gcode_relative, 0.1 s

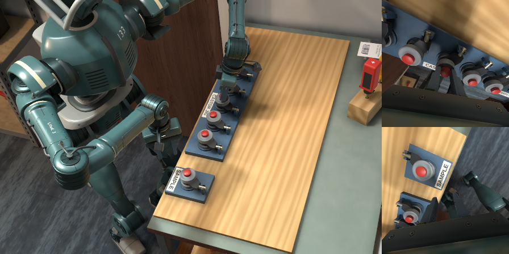R 324 -20 120, 1 0 -100, -52 -85 -1, 37. L 282 286 99, -21 -17 -96, 58 -81 1, 23. Base. Camera 1190 -576 1390, -52 40 -75, 71 69 -12

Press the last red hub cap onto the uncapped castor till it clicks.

T2 G91 G1 X0.0 Y0.0 Z0.0 A0.0 B0.0 C0.0 S0.0
